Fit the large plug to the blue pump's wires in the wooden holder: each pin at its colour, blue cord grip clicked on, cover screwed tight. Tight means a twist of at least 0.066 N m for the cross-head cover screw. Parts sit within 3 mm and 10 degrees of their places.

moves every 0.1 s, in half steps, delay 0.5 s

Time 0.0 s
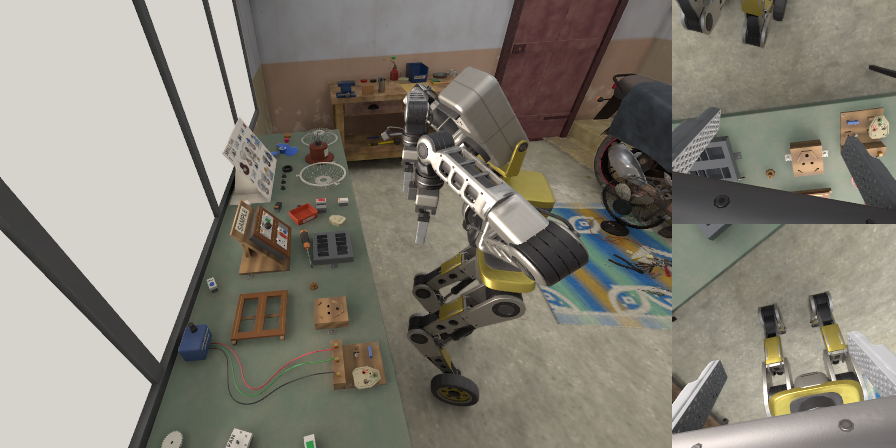C539 R557626461500600500527500596110e574584530 L554623400500600500473500404110e585585337

hold
B501500504
B503500513
B505500526
B508500540
L501500499 B510501552
R499500499 B513501561
R500500497 B514501568
B515501573
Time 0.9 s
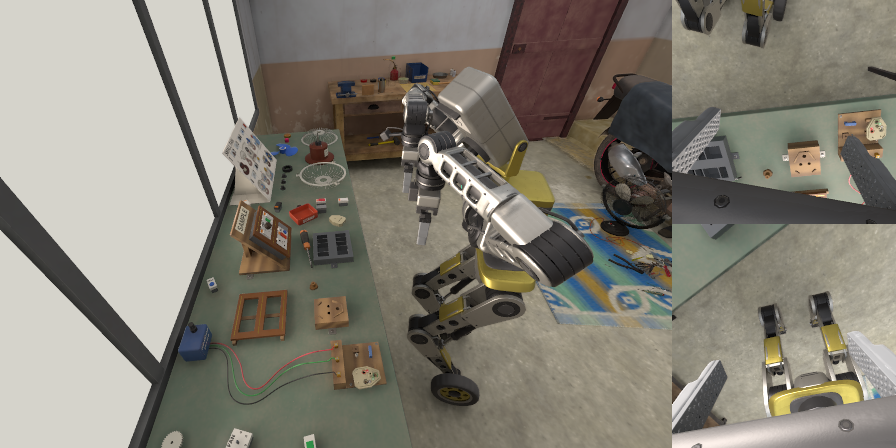C539 R556626459500600500525500597110e572584529 L555623398500600500475500403110e587585337

B515501576
L501500499 B515501576
B515501574
B514501569
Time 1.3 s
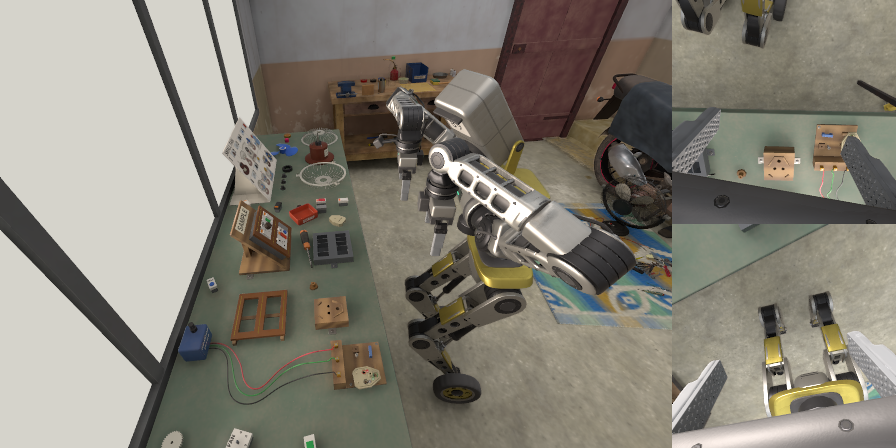C539 R550626449500600500509500600110e557584521 L559623388500600500491500400110e599585333

B512501561
L500500500 B510500552
B508500541
L499500501 B506500529
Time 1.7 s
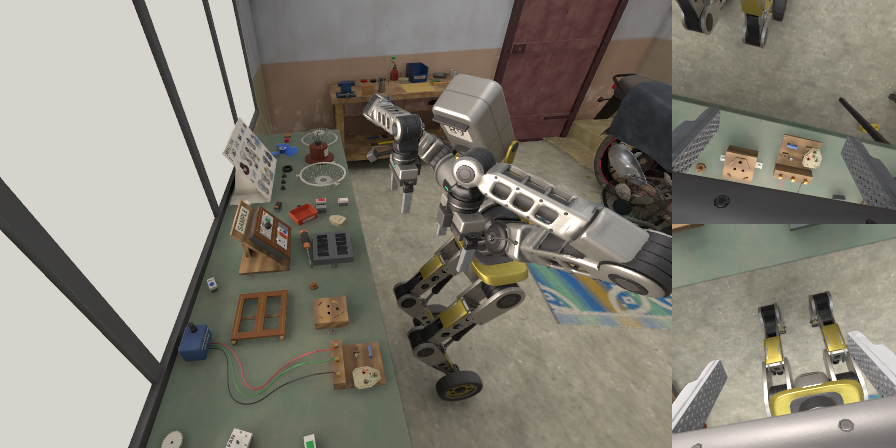C539 R545626433500600500486500599110e536584505 L568623376500600500514500401110e619586331

R499500501 B503500515
L497500500
hold
hold
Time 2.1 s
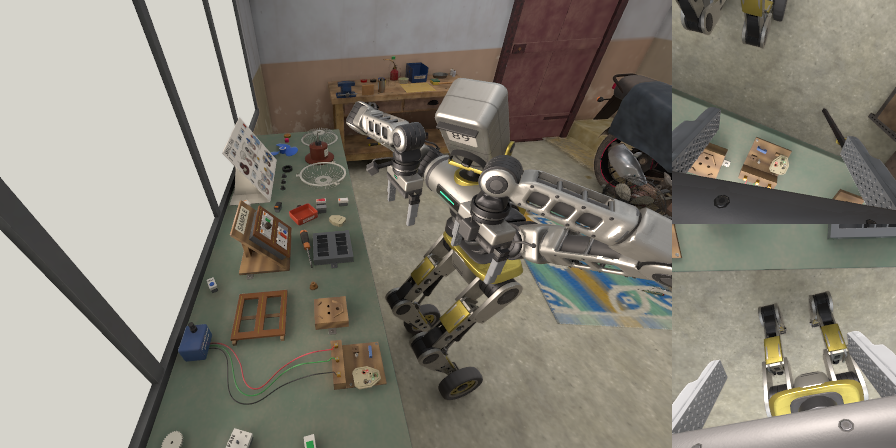C539 R544626421500600500471500596110e521584488 L575623369500600500529500404110e635586333

hold
hold
L499500499500498500500
L497500492503490503500
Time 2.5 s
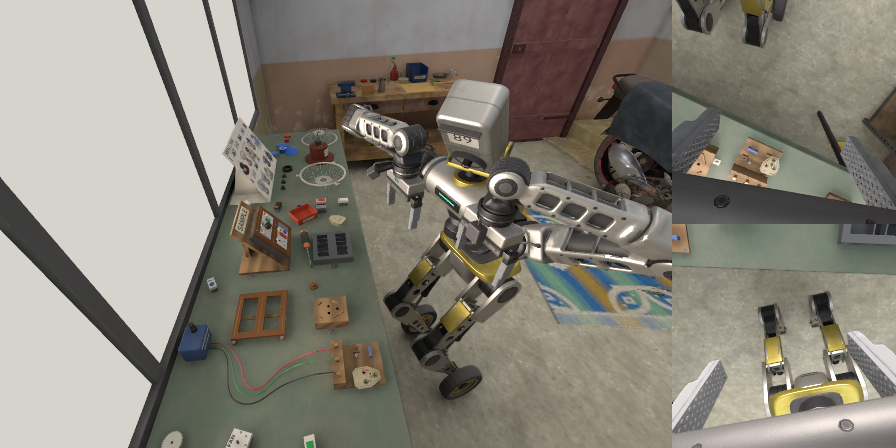C539 R544626417500600500465500594110e517584483 L578623367500600500535500406110e640585334

L492498482503482506500
L489498471506472508500
L485498461507462510500
L482502452510452512500
L478504444513444512500e506554473
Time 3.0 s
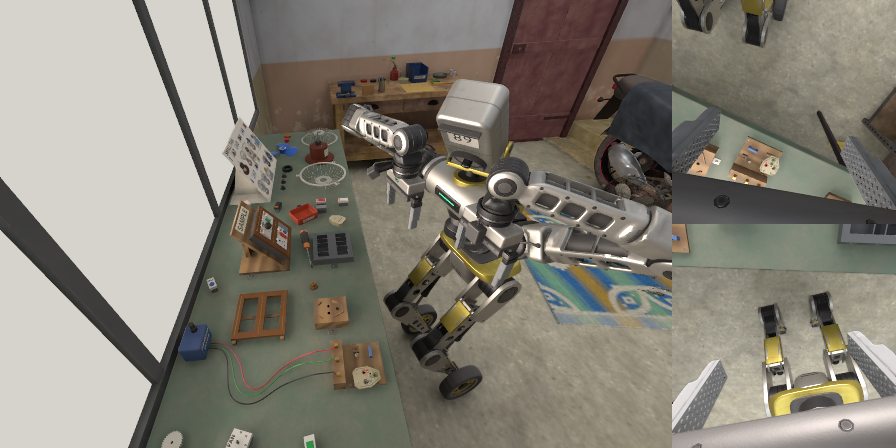C539 R544626417500600500465500594110e517584483 L577623366500600500536500407110e640585334

L477510437516438512500e503562470
L475518430519432509500e500568470
L474528426521426506500
L471538426526422502500
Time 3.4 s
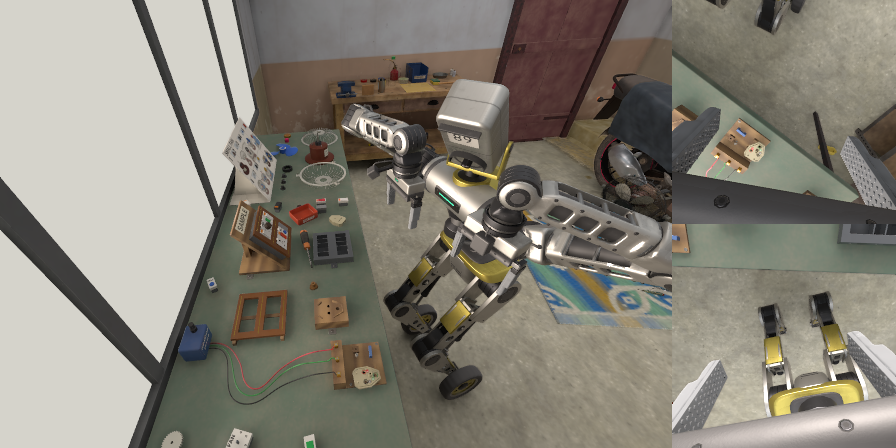C539 R544626417500600500465500594110e517584483 L575623359493600504557508418110e642590332

L465550429528418499500
L458560433530418495500
L454570441529418489500e458578480
L448578451529420484500
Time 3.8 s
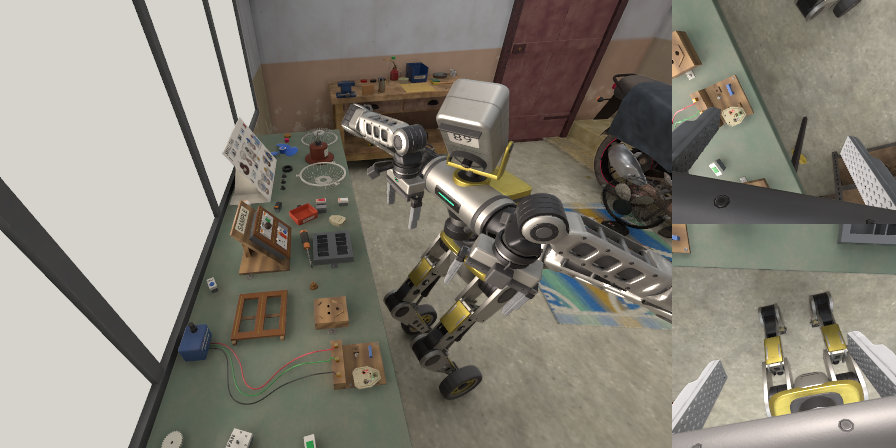C539 R544626417500600500465500594110e517584483 L570626345481598511587522455110e643603326

L442586465526422478500
L434586479523426475500
L430586492519430474500
L428582504512434473500
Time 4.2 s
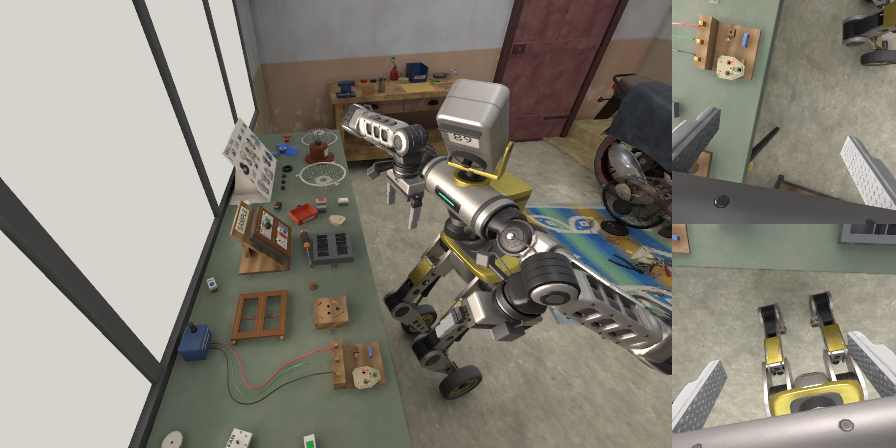C539 R544626417500600500465500594110e517584483 L562637330474595518596523517110e638622319

L427576514506438473500
L429568523502442474500
L432560529498446476500
L437550532494452478500
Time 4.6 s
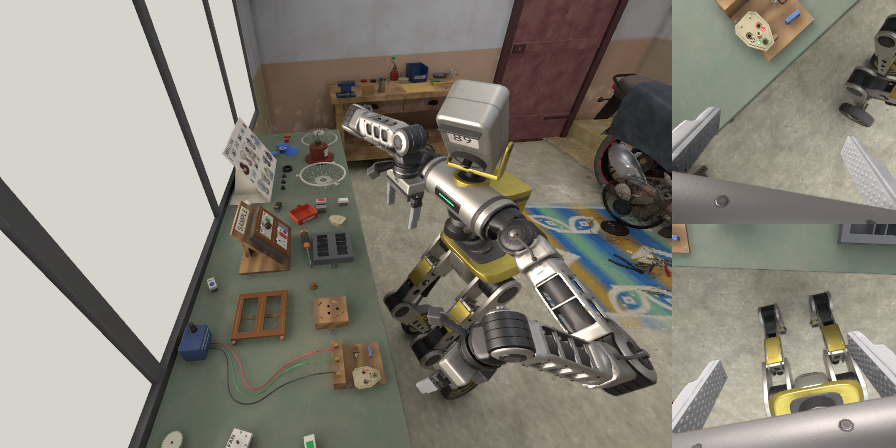C539 R544626417500600500465500594110e518584483 L549655323478595523572500569110e626638317

L442540533490458482500e430512522
L447532533487462485500e437502520
L454524528486468489500e445500520
L461518524486472492500e450502521
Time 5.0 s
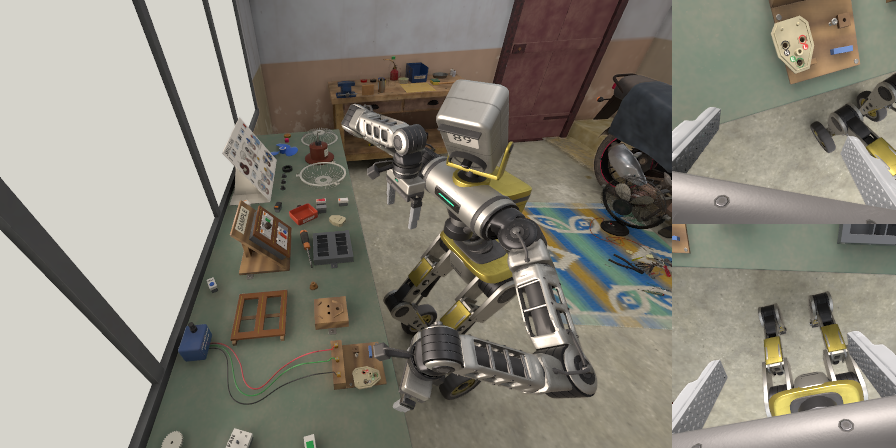C539 R544626417500600500465500594110e518584483 L534671327487597520534485593110e608649319

L470512521489478495500e461500518
L476508516490484496500e471498514
L485504510493490499500
L492502506496494499500
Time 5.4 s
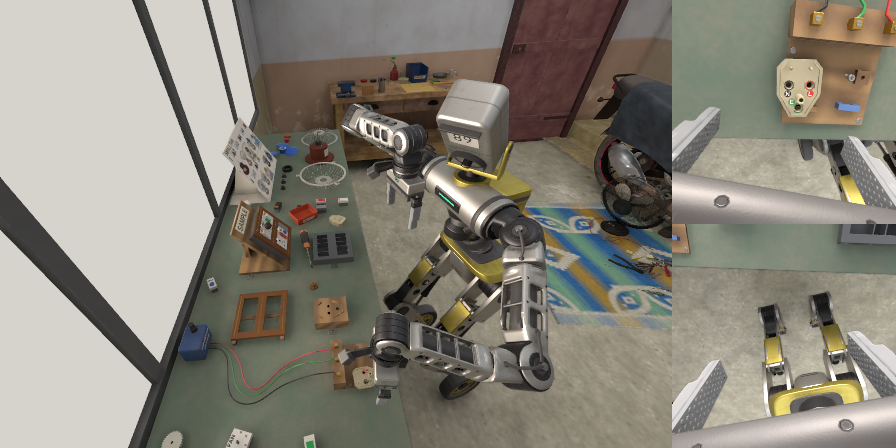C539 R544626417500600500465500594110e517584483 L522680333497599510502490599110e592652323

hold
hold
L500516500501500501460e508498494
L500534500501500501460e514496491
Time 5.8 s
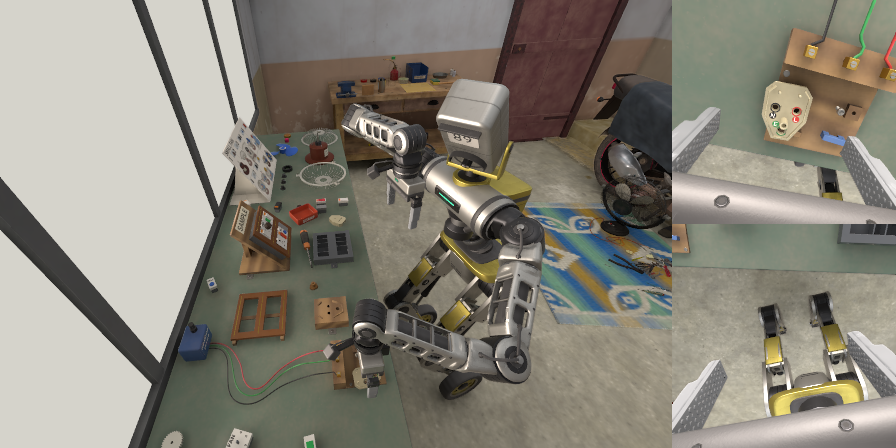C539 R544626417500600500465500594110e517584483 L516682337500600502488498599110e583652327

L501544499500500500474e515494490
L501542499e512496493
L501536499e510500495
L500528500
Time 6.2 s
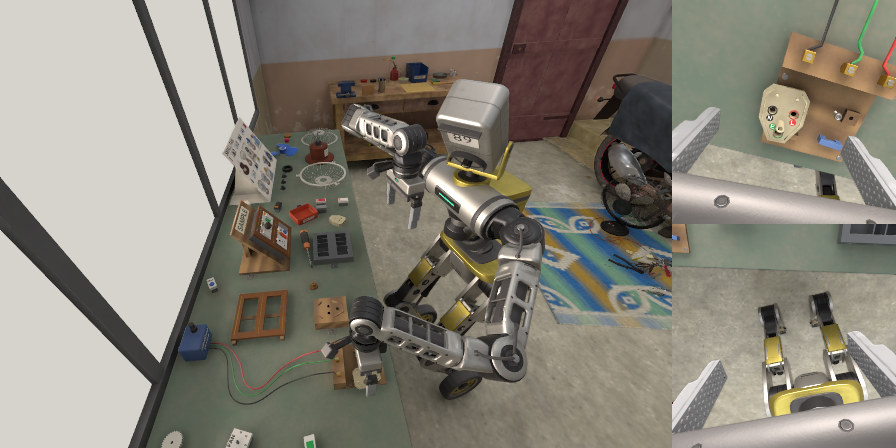C539 R544626417500600500465500594110e517584483 L515682338500600500485500599107e582652328

L500516500
hold
hold
L500500500501500501460
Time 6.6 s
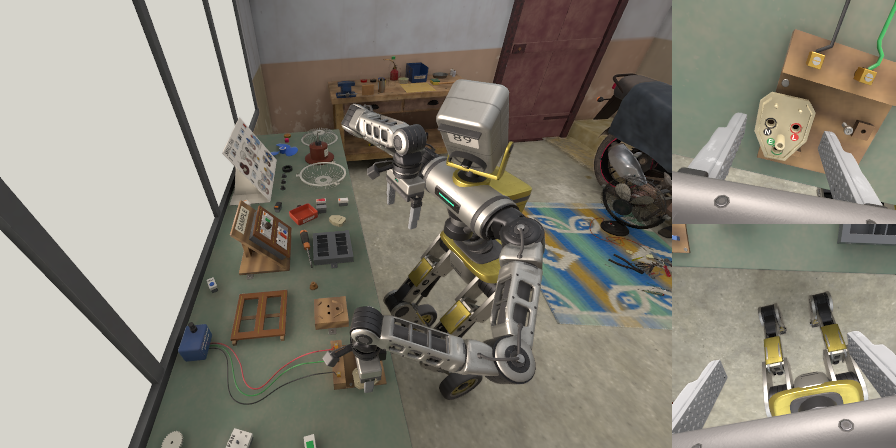C539 R544626417500600500465500594110e517584483 L515691337500600500485500599066e584651326

L500500500501500501460
L500500500500500500460
L500500500500500500490
L500500500500500500490
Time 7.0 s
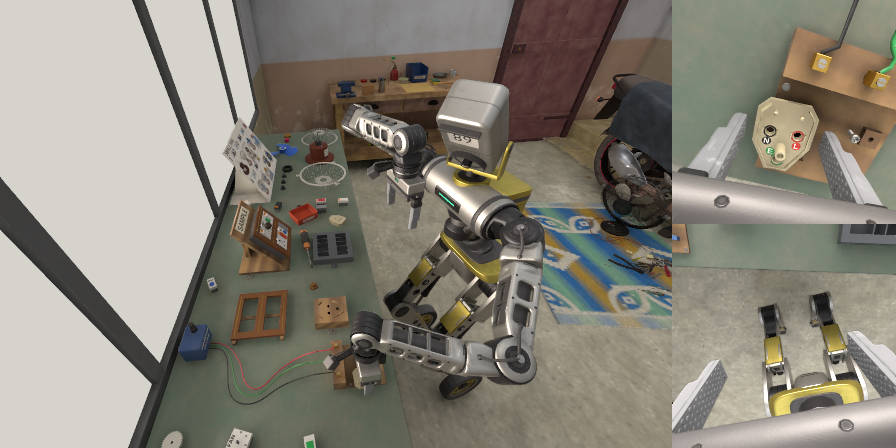C539 R544626417500600500465500594110e517584483 L515694337500600500485500599066e585651326

L500500500500500500490
hold
hold
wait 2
L500482500
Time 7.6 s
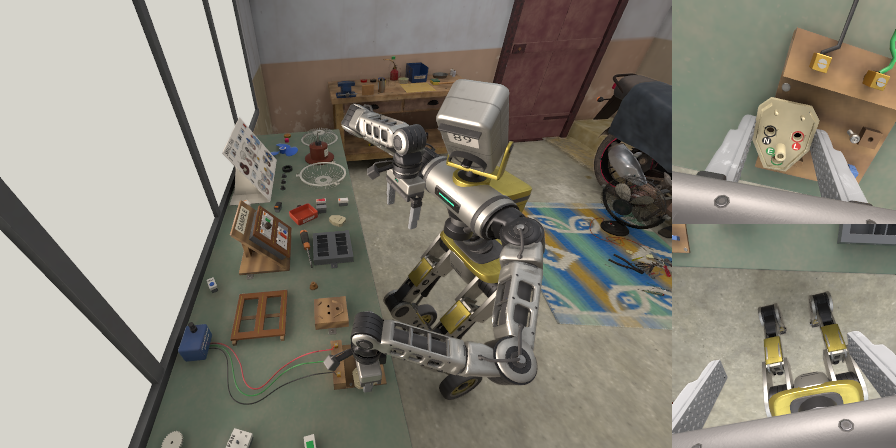C539 R544626417500600500465500594110e517584483 L515694337500600501485499599051e585652326

L497464503
L489452520
L480452544500502500500e469470507
L465468572e454460514
L456488591500504500500
L452498601
L454500602501504501500
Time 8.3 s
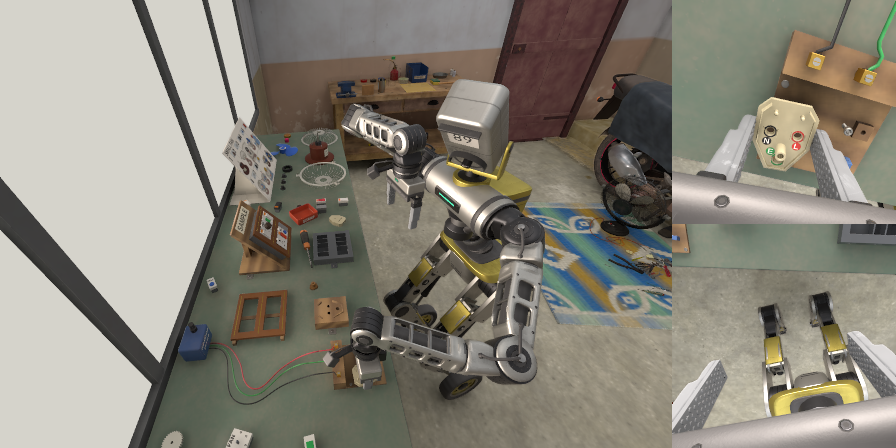C539 R544626417500600500465500594110e517584483 L514689338500600500485499599051e585650326

L454500602501506501500
L454500599
L455500595500504500500
L459504585500504500500
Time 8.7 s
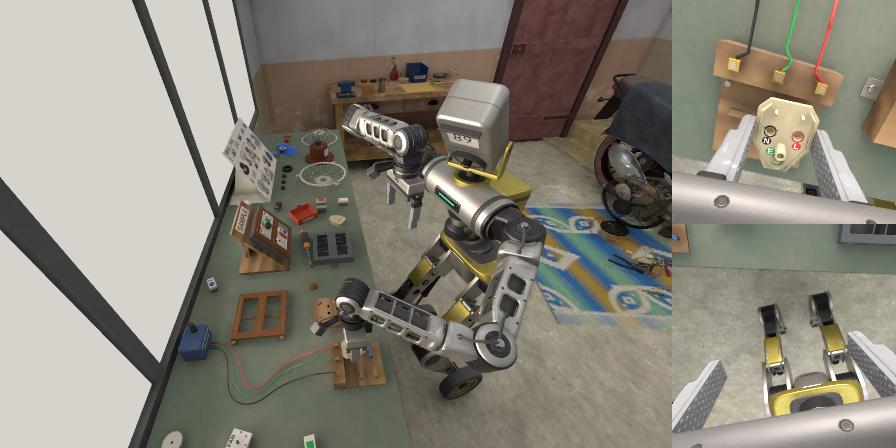C539 R544626417500600500465500594110e517584483 L508684351500600500487500599051e575644329

L472514559
L487520529
L496516507501500501500
L499506501
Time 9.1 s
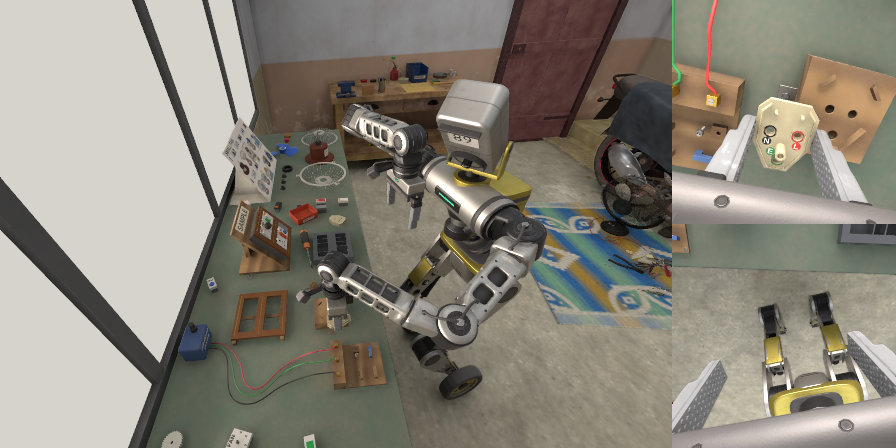C539 R544626417500600500465500594110e518584483 L496684376500600501490499600051e561645342

hold
hold
hold
hold
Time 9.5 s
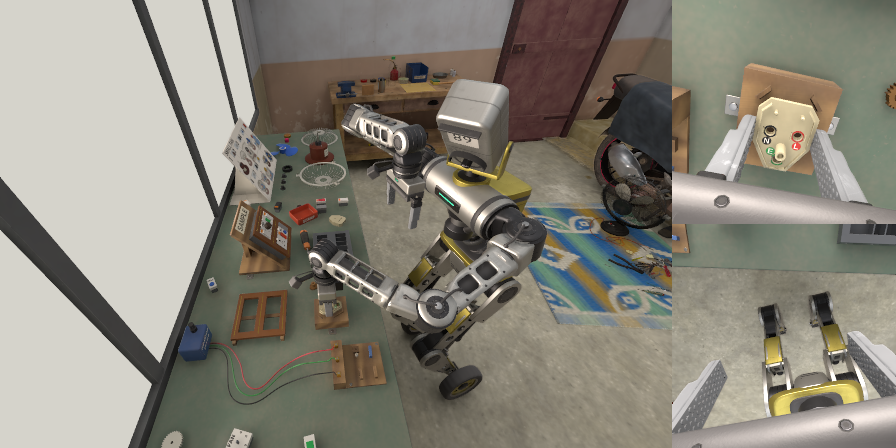C539 R544626417500600500465500594110e517584483 L491686386500600501492499600051e553645351

L501504499
L501510499499498499500
L501512499
L500512500
L500510500
L500506500
L500502500
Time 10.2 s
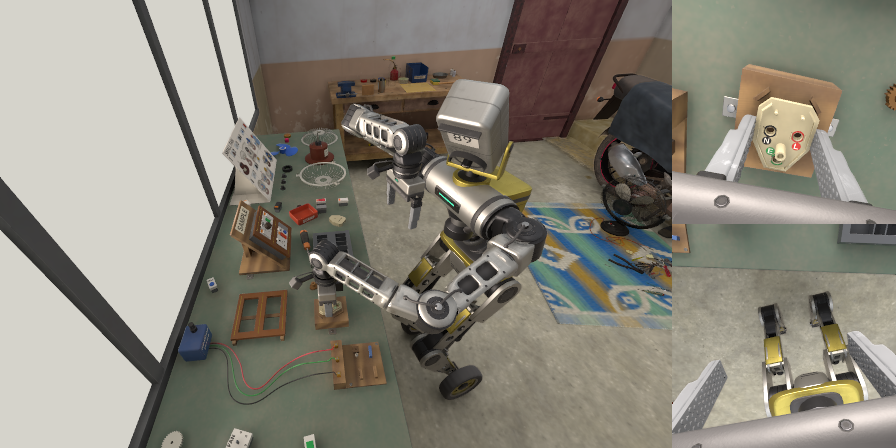C539 R544626417500600500465500594110e517584483 L491687386499600501492499600051e554645351

hold
hold
L500502500500500500510
L500502500500500500508
